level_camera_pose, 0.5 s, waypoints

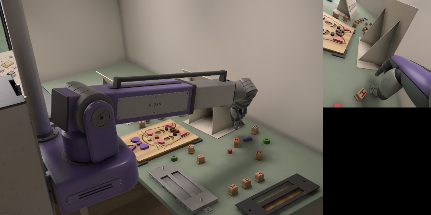R 222 797 1507, -1 100 2, -8 -2 100, 10, tips 15 27 122, 15 68 123, 6 37 86, -8 32 78, -18 32 70. Base. Camera 883, -4 42 91, 100 9 0
R555699627499600502492498600010t500500500i500500500m500500500r500500500l500500500 B500500500

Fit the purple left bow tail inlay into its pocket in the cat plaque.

R569708627500600500474500597011t500501500r500500499
